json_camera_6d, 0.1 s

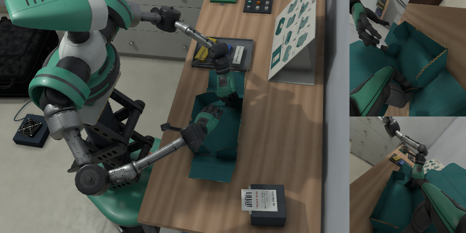R 108 52 1426, 18 43 89, 34 -87 35, 96, tips 15 -37 106, 21 130 107, 4 130 108, -12 130 105, -30 124 85. L 226 -61 1588, 45 52 73, 15 -85 51, 0, tips 14 -36 124, 23 -48 125, 5 -50 124, -10 -43 56, -22 -42 51. Base. Camera 1290, -11 -60 -79
{"right": {"position": [0.108, 0.052, 1.426], "rotation": [-0.922, -0.241, 0.304, 0.343, -0.871, 0.350], "gripper": 0.096, "thumb": [0.015, -0.037, 0.106], "index": [0.021, 0.130, 0.107], "middle": [0.004, 0.130, 0.108], "ring": [-0.012, 0.130, 0.105], "little": [-0.030, 0.124, 0.085]}, "left": {"position": [0.226, -0.061, 1.588], "rotation": [-0.883, 0.120, 0.454, 0.148, -0.847, 0.510], "gripper": 0.000, "thumb": [0.014, -0.036, 0.124], "index": [0.023, -0.048, 0.125], "middle": [0.005, -0.050, 0.124], "ring": [-0.010, -0.043, 0.056], "little": [-0.022, -0.042, 0.051]}, "base": [0.000, 0.000, 0.000]}

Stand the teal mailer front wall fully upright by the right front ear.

{"right": {"position": [0.109, 0.052, 1.426], "rotation": [-0.922, -0.242, 0.304, 0.344, -0.871, 0.351], "gripper": 0.096, "thumb": [0.066, 0.009, 0.113], "index": [0.024, 0.137, 0.102], "middle": [0.004, 0.139, 0.108], "ring": [-0.014, 0.134, 0.104], "little": [-0.032, 0.125, 0.084]}, "left": {"position": [0.226, -0.058, 1.592], "rotation": [-0.885, 0.114, 0.451, 0.149, -0.849, 0.508], "gripper": 0.000, "thumb": [0.017, -0.047, 0.121], "index": [0.021, -0.043, 0.123], "middle": [0.005, -0.049, 0.124], "ring": [-0.010, -0.043, 0.055], "little": [-0.021, -0.041, 0.051]}, "base": [0.000, 0.000, 0.000]}
